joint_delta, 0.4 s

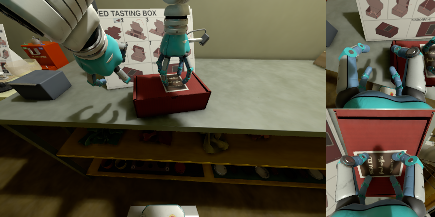R joints 101 17 -113 67 118 -59 -86, 505 -35 94, 0 -2 -100, -82 57 -1, 71, tips 0 -42 123, 42 0 123, 0 42 123, -42 0 123. L joints 90 38 -103 125 37 -91 -97, 453 139 142, 72 16 -67, 61 -61 51, 66, tips 0 40 123, 40 0 123, 0 -40 123, -40 0 123. Torso joints 471. Base. Head 0 43. Camera 159 0 269, 73 0 -68, 0 -100 0

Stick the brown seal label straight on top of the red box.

R479490500485486507481501i500500500m500500500r500500500 L500500500498500503498501t500499500i499500500m500500500r501500500 B500500500
